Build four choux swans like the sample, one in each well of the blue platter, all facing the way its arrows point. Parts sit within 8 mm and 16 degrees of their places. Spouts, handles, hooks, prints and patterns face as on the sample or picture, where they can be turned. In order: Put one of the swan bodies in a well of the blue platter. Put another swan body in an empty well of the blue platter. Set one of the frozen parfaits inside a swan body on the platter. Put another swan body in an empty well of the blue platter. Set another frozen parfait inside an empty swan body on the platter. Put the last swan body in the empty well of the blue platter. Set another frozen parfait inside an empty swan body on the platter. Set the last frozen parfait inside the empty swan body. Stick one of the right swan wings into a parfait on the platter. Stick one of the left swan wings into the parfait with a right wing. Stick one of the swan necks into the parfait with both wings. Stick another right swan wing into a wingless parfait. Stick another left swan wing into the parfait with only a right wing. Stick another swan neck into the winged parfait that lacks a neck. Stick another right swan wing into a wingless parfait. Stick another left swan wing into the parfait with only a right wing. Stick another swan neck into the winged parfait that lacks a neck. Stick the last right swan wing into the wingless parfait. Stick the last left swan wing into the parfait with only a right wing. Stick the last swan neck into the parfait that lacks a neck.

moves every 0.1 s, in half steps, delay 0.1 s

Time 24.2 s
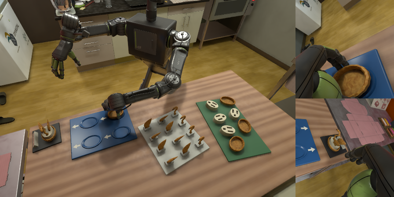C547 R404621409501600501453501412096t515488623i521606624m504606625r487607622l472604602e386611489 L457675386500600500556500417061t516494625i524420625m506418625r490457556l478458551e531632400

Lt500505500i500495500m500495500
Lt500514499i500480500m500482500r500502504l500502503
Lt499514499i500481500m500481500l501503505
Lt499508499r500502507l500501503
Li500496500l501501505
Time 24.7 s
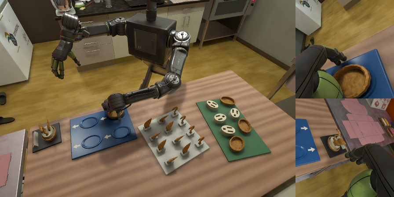C547 R404621409501600501453501412096t515488623i521606624m504606625r487607622l472604602e386611489 L457675386500600500556500417096t516510624i524399625m506399626r490459559l478460554e531632400

Lr500500504
Lr500500502l500501504
Lm501500500r500500502l500500502
L504494501
L504478501
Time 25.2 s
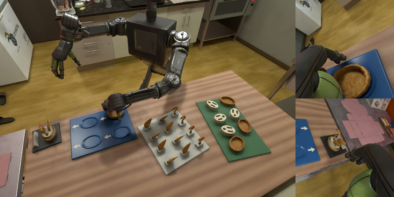C547 R404621409501600501453501412096t515488623i521606624m504606625r487607622l472604602e386611489 L457675386500600500556500417096t515510624i524399626m506397625r490460565l479461559e531632400

L509460504
L537446509500496502500
L569440513500492500500
L601446517500490500500
L616454519502488500500
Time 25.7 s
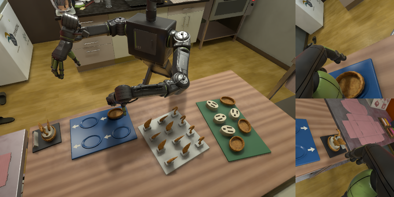C547 R404621409501600501453501412096t515488623i521606624m504606625r487607622l472604602e386611489 L467663387500600499559500419096t515510624i524399626m507397625r490460566l479461560e541630397

L624464521502488500500e627498505
L626472523502488500500e629492516
L628476524502486500500
L628478524502486498500
L626480521502486498500
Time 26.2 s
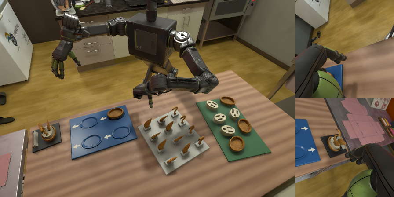C547 R404621409501600501453501412096t515488623i521606624m504606625r487607622l472604602e386611489 L501655393499600500568500427096t515510624i524399626m507397625r490460566l479461560e576629400

L626484521502484500500
L628486524500484500500
L628488524500484498500
L628490524502484498500
L626490521502482498500
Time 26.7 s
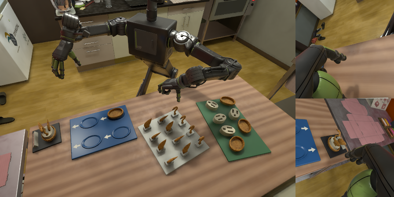C547 R404621409501600501453501412096t515488623i521606624m504606625r487607622l472604602e386611489 L535651398499600500579500438096t515510624i524399626m507397625r490460566l479461560e609622418

L626490521500482500500
L626492523500484500500e554424614
L626494523500484498500e537438607
L628494524500484498500e525452598
L628496524500484498500
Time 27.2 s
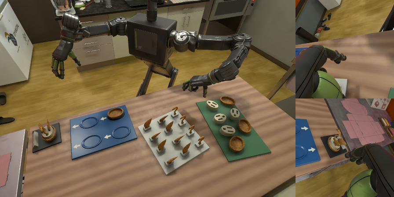C547 R404621409501600501453501412096t515488623i521606624m504606625r487607622l472604602e386611489 L570649403499600500587501452096t515510624i524399626m507397625r490460566l479461560e627602448

L626498523500486498500
L626498523500486498500
L626500523500486498500
L624504523500488498500
L620508522500488498500
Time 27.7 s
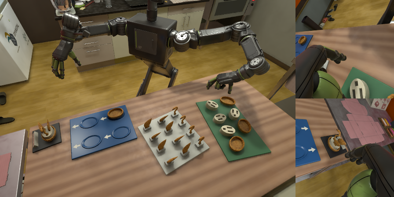C547 R404621409501600501453501412096t515488623i521606624m504606625r487607622l472604602e386611489 L605649409499600500593501464096t515510624i524399626m507397625r490460566l479461560e630594468

L604512519500490498500
L583516515500492498500
L549524509501494496500
L520526504501496496500
L502516500500498498500
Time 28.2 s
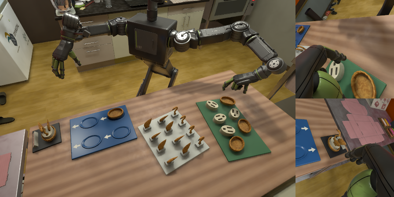C547 R404621409500600501453501412096t515488623i521606624m504606625r487607622l472604602e386611489 L627655413499600500596501472096t515510624i524399626m507397625r490460566l479461560e630595472

L498504500
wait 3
L498498502
L496498501
L496498501
hold
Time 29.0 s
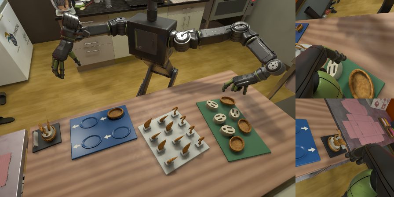C547 R404621409500600501453501412096t515488623i521606624m504606625r487607622l472604602e386611489 L627656413500600500596501473096t515510624i524399626m507397625r490460566l479461560e631596471

hold
L496522499
L492546499
L492558497
L494556497
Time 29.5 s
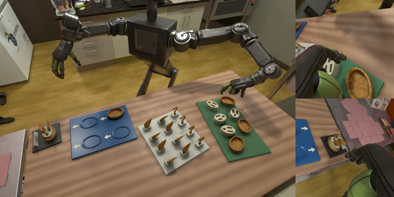C547 R404621409500600501453501412096t515488623i521606624m504606625r487607622l472604602e386611489 L626663412500600500596501473096t515510624i524399626m507397625r490460566l479461560e631597470

L494548499
L496538501498502500500
L498526502
L500516502
hold
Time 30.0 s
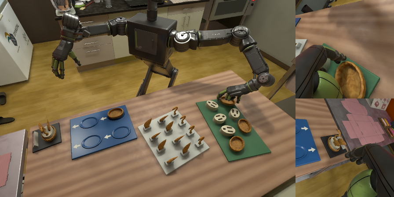C547 R404621409500600501453501412096t515488623i521606624m504606625r487607622l472604602e386611489 L626674412499600500596500472096t515510624i524399626m507397625r490460566l479461560e631600468

hold
hold
Lt500492501i500502500m500505500
Li500502500
Li500501499m500505500
Lt500501500i500494498m500505500
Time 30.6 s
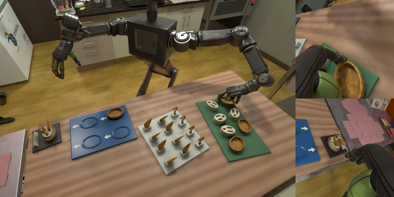C547 R404621409500600501453501412096t515488623i521606624m504606625r487607622l472604602e386611489 L626675412499600500596500472088t515505624i524402627m507401625r490460566l479461560e631601467

Lm500505500
Lm500505500
Lt500495501i500496499m500501500
Lt500489502i500499500m500501500r500500498l500500498
Lt500488502i500501500m500502500r500500497l501500497
Lt500491501m500505500
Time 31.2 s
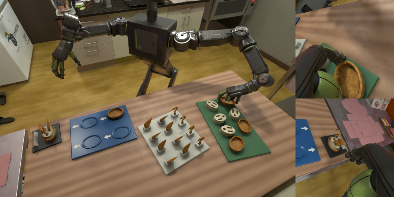C547 R404621409500600501453501412096t515488623i521606624m504606625r487607622l472604602e386611489 L626675412499600500596500472087t515503625i524399626m507403625r490460564l479461559e631600467

Lt499494500m500507500r500500497l501499497
Lr500500497
Li500501500m500508500l500500498
Lt500493501r500500497l500500498
hold
L496488499t500492501r500499497l500499498
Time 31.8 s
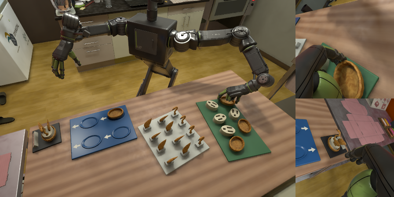C547 R404621409500600501453501412096t515488623i521606624m504606625r487607622l472604602e386611489 L626675412500600500596500472084t515502625i523402626m507404625r490460559l479460554e631600467

L494472499500498500500
L479456494500496500500
L452444487500494500500m500508500r499499499l500499499e497480508
L423442478500494500500
L400448467500492500500
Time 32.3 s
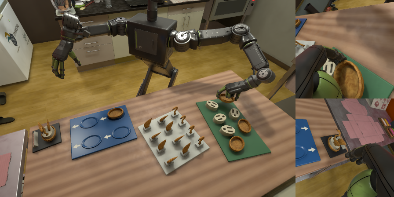C547 R404621409500600501453501412096t515488623i521606624m504606625r487607622l472604602e386611489 L619665409500600500597500475084t515502625i523402626m507404625r490458557l478459552e631598469

L387456461500492500500r500499499l500500499
L381464462500492500500
L379470461500490502500
L379474461500490502500
L379478463500490502500
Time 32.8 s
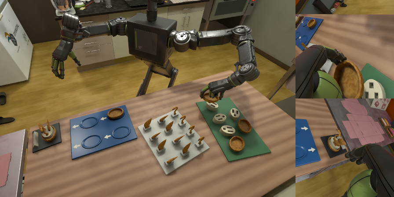C547 R404621409500600501453501412096t515488623i521606624m504606625r487607622l472604602e386611489 L588655399500600500599500483084t515502625i523402626m507404625r490457556l478458551e630597463

L376482465500488502500
L376484467500488502500
L376486467500488502500
L376488469498488502500
L375490471498488502500
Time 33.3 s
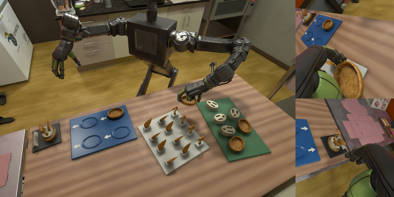C547 R404621409500600501453501412096t515488623i521606624m504606625r487607622l472604602e386611489 L554651390500600500600500493084t515502625i523402626m507404625r490457556l478458551e626605444

L375492473500488502500
L374494475500486500500
L374496475500486500500e421552410
L374498477500488502500e412536417
L374500479500488502500
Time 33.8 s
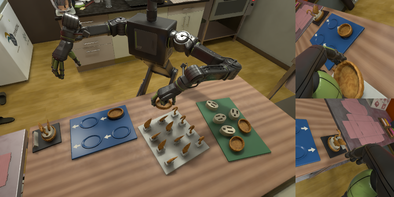C547 R404621409500600501453501412096t515488623i521606624m504606625r487607622l472604602e386611489 L520651382500600500600500505084t515502625i523402626m507404625r490457556l478458551e609621418

L373502481498486500500
L375504483498486500500
L375506485500488500500
L375508485500488500500
L375512485498488500500
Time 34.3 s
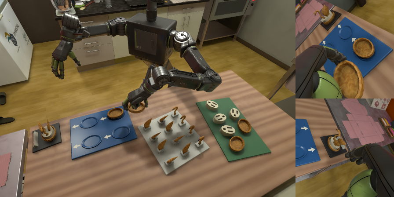C547 R404621409500600501453501412096t515488623i521606624m504606625r487607622l472604602e386611489 L485652377500600501599500516084t515502625i523402626m507404625r490457556l478458551e580628401

L376514487498488502500
L376516487500490502500
L376520487500490500500
L376524487498490500500e379488506
L382530488498490500500
